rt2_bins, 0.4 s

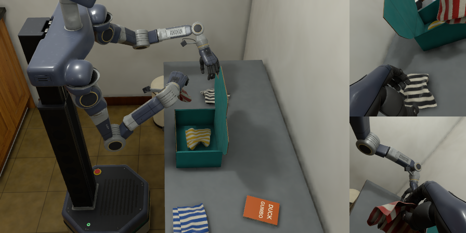R 422 72 1027, 17 55 -82, 21 79 57, 1, tips 16 40 123, 22 54 125, 4 56 124, -13 50 121, -27 53 109. L 581 281 925, 1 -4 -100, -49 87 -4, 47, tips 15 -15 124, 21 -77 125, 4 -77 125, -13 -78 122, -28 -80 109. Base. Camera 391 -1203 2044, 1 72 -69, 100 -2 0

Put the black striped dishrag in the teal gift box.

0 151 107 132 96 135 149 255 128 128 128 128 128 128 128 128 128 128 128 128 128 128 128 145 125 124 129 129 132 129 128 128 128 128 128 128 128 128 128 128 128 128 128 128 128 128 128 128
